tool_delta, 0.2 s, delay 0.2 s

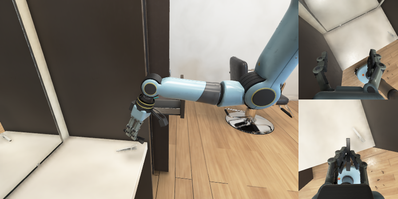R -85 381 512, -38 92 8, 47 11 88, 9. L -295 125 35, -37 85 37, 65 -4 76, 104. Camera 1244, -2 41 91, 100 5 0

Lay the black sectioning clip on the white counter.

R495462570499486534491 L500500500500500500500
